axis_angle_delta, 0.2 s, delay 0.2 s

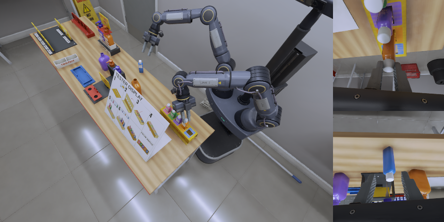R 504 -545 140, 52 25 -82, -44 90 0, 46. L 496 41 136, 0 54 -84, -100 -2 -1, 19. Base. Camera 782 329 841, -25 -46 -85, -91 41 5

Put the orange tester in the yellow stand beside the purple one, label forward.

right position: 0.0 0.0 0.0
left position: 0.0 0.0 -2.5; rotation: -0.58 0.11 -0.80 0.1; gripper: 1.3
base: 0.0 0.0 0.0
